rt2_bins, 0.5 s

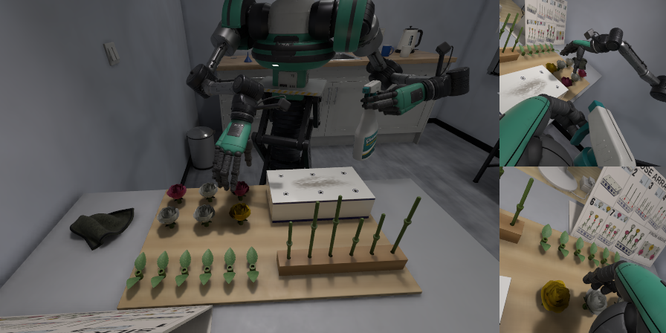R 550 19 922, 0 0 -100, 100 0 0, 96, tips 15 -12 123, 21 106 124, 4 106 125, -13 107 122, -28 104 102. L 179 311 1041, -35 -87 -34, -94 34 9, 55, tips 12 -10 125, 24 -81 126, 6 -80 125, -10 -43 56, -22 -42 51. Base. Camera 1004 245 1272, -77 -34 -54, -38 92 -3

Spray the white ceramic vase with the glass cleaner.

0 128 128 128 128 128 128 0 128 128 128 128 128 128 128 128 128 128 128 128 128 128 128 128 128 128 128 128 128 175 131 103 119 127 140 125 128 141 124 128 128 128 128 128 128 128 128 128
